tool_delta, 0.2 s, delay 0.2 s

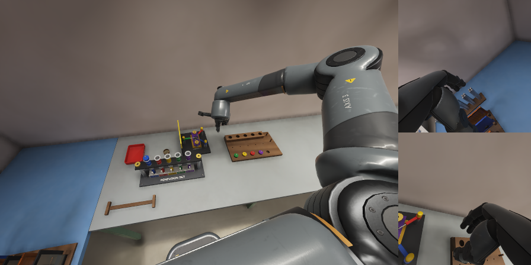R 116 539 536, 3 100 1, 37 -2 93, 40, tips 17 18 124, 26 75 125, 6 75 124, -13 40 66. L -663 365 25, -1 100 0, 100 1 7, 96, tips 17 13 122, 29 -106 123, 6 -107 125, -18 -107 121. Base. Head -17 48. Camera 721, 0 74 67, 100 0 0

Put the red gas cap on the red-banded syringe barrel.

R384515519500500516499t500500500i500500500m500500500r500500500 L500500500 B500500500
